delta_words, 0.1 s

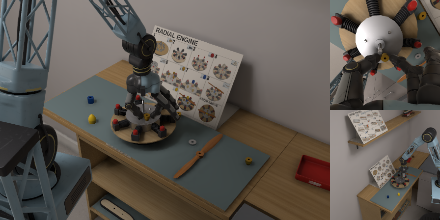R -57 829 1120, 6 100 3, 100 -7 2, 21, tips 0 -23 176, 30 105 171, 0 21 178, -30 106 171. Base. Camera 1844, 1 59 81, 100 -1 0

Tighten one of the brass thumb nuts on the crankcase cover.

R right 0 tipnear 2 ccw 24 tipright 1 open 5t500497500i500500500m500503500r500499500 B500500500
